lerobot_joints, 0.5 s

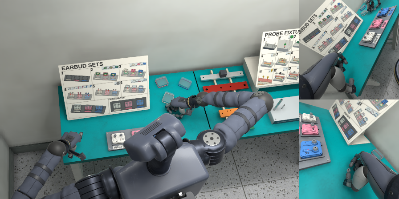R joints 76 72 -120 102 111 -14 -25, 431 -303 0, -14 20 -97, 84 54 -1, 10, tips 17 29 106, 18 65 108, 7 44 74, -10 41 66, -21 39 60. L joints 12 65 -36 128 52 -52 8, 400 215 77, 0 0 -100, -74 67 0, 32, tips 16 -14 108, 16 -79 109, 6 -43 74, -10 -40 66, -21 -39 60. Torso joints 732. Base. Camera -299 273 1659, 44 -26 -86, -39 -92 7
{"right_j1.pos": 75.9, "right_j2.pos": 72.1, "right_j3.pos": -120.0, "right_j4.pos": 101.8, "right_j5.pos": 110.9, "right_j6.pos": -13.8, "right_j7.pos": -24.7, "right_grip.pos": 11, "right_thumb_x.pos": 17.1, "right_thumb_y.pos": 29.0, "right_thumb_z.pos": 106.0, "right_index_x.pos": 17.6, "right_index_y.pos": 64.7, "right_index_z.pos": 107.9, "right_middle_x.pos": 6.7, "right_middle_y.pos": 43.8, "right_middle_z.pos": 74.1, "right_ring_x.pos": -9.7, "right_ring_y.pos": 40.6, "right_ring_z.pos": 66.2, "right_little_x.pos": -20.9, "right_little_y.pos": 39.1, "right_little_z.pos": 59.8, "left_j1.pos": 11.9, "left_j2.pos": 65.3, "left_j3.pos": -35.8, "left_j4.pos": 128.2, "left_j5.pos": 52.5, "left_j6.pos": -51.8, "left_j7.pos": 8.4, "left_grip.pos": 33, "left_thumb_x.pos": 15.8, "left_thumb_y.pos": -14.4, "left_thumb_z.pos": 108.1, "left_index_x.pos": 15.5, "left_index_y.pos": -79.5, "left_index_z.pos": 108.9, "left_middle_x.pos": 6.4, "left_middle_y.pos": -43.4, "left_middle_z.pos": 74.2, "left_ring_x.pos": -10.1, "left_ring_y.pos": -40.3, "left_ring_z.pos": 66.0, "left_little_x.pos": -21.4, "left_little_y.pos": -39.1, "left_little_z.pos": 59.6, "t1.pos": 732.0, "forward.pos": 0.0, "left.pos": 0.0, "turn_left.pos": 0.0}

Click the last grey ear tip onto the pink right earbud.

{"right_j1.pos": 59.7, "right_j2.pos": 71.3, "right_j3.pos": -101.3, "right_j4.pos": 92.0, "right_j5.pos": 141.2, "right_j6.pos": -27.8, "right_j7.pos": -50.4, "right_grip.pos": 10, "right_thumb_x.pos": 17.1, "right_thumb_y.pos": 29.1, "right_thumb_z.pos": 105.9, "right_index_x.pos": 17.4, "right_index_y.pos": 64.1, "right_index_z.pos": 107.8, "right_middle_x.pos": 6.7, "right_middle_y.pos": 43.8, "right_middle_z.pos": 74.3, "right_ring_x.pos": -9.7, "right_ring_y.pos": 40.6, "right_ring_z.pos": 66.3, "right_little_x.pos": -20.6, "right_little_y.pos": 39.2, "right_little_z.pos": 59.9, "left_j1.pos": 11.8, "left_j2.pos": 65.4, "left_j3.pos": -35.7, "left_j4.pos": 128.3, "left_j5.pos": 52.5, "left_j6.pos": -51.7, "left_j7.pos": 8.4, "left_grip.pos": 33, "left_thumb_x.pos": 15.7, "left_thumb_y.pos": -14.2, "left_thumb_z.pos": 108.2, "left_index_x.pos": 15.7, "left_index_y.pos": -79.1, "left_index_z.pos": 108.5, "left_middle_x.pos": 6.4, "left_middle_y.pos": -43.4, "left_middle_z.pos": 74.3, "left_ring_x.pos": -10.2, "left_ring_y.pos": -40.3, "left_ring_z.pos": 66.1, "left_little_x.pos": -21.2, "left_little_y.pos": -39.3, "left_little_z.pos": 59.2, "t1.pos": 732.1, "forward.pos": 0.0, "left.pos": 0.0, "turn_left.pos": 0.0}
